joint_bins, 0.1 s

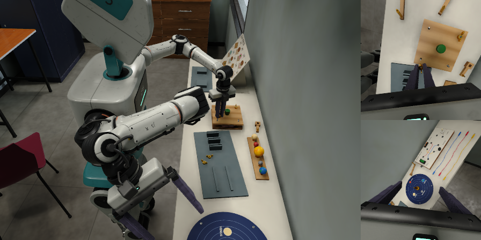R joints 109 -14 60 133 87 112 -50, 311 -464 403, 55 -15 -82, -78 -42 -45, 128. L joints 81 56 -92 97 -96 81 157, 472 301 99, 0 0 -100, 91 42 0, 15. Torso joints 394. Base. Camera 351 -745 986, -6 74 -67, 100 8 -1

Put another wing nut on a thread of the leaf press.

128 128 128 128 128 128 128 255 128 128 128 127 128 128 127 0 128 128 128 128
